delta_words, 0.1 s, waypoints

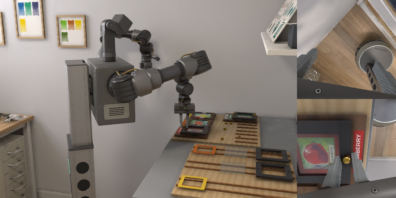R 188 595 1837, 0 100 0, -100 0 6, 21. L -16 420 2288, 0 100 0, 27 0 -96, 110. Base. Camera 650, 0 23 97, 100 1 0

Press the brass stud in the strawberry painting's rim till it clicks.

R left 1 up 5 tipaway 0 L right 0 B500500500
